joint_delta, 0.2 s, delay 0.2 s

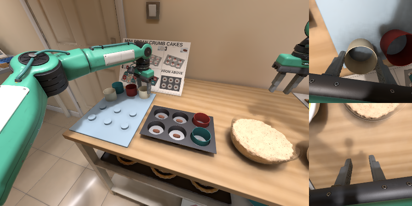R joints 133 70 -112 96 -74 106 -135, 520 -483 1013, 0 0 -100, 32 95 0, 36. L joints 106 10 -105 59 109 -88 3, 726 42 895, 0 0 -100, 69 72 0, 62. Torso joints 452. Base. Head -1 38. Camera 141 -4 1255, 79 -2 -62, -2 -100 0

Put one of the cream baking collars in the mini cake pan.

R501500500499500501500500 L535496497533528491562498 T499 B500500500
